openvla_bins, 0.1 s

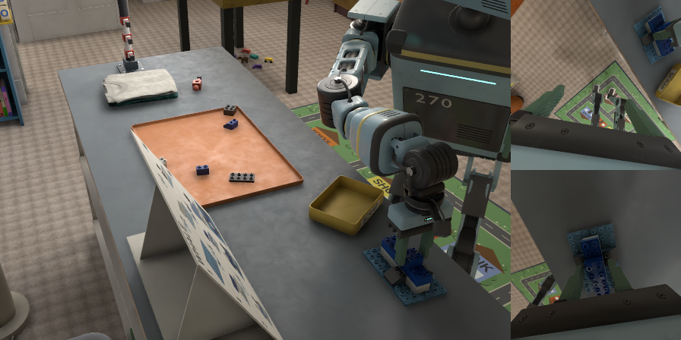R 305 165 1057, 1 84 55, -93 20 -29, 43. L 541 -22 1029, 0 84 55, -89 -25 39, 110. Base. Camera 780, 0 -84 -55

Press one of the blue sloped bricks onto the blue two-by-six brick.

126 121 126 128 128 128 101 128 128 128 128 128 128 255 128 128 128
